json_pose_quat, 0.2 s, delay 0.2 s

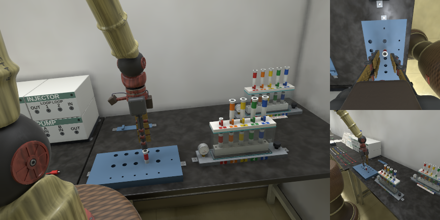R 386 -269 926, 1 -1 -100, -96 28 -1, 35. Base. Camera -278 -142 1352, 86 -28 -43, -35 -93 -9
{"arm": {"position": [0.386, -0.269, 0.926], "rotation": [0.001, 0.598, -0.801, 0.006], "gripper": 0.035}, "base": [0.000, 0.000, 0.000]}

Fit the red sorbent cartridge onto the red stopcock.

{"arm": {"position": [0.386, -0.268, 0.912], "rotation": [-0.003, 0.598, -0.802, 0.004]}}
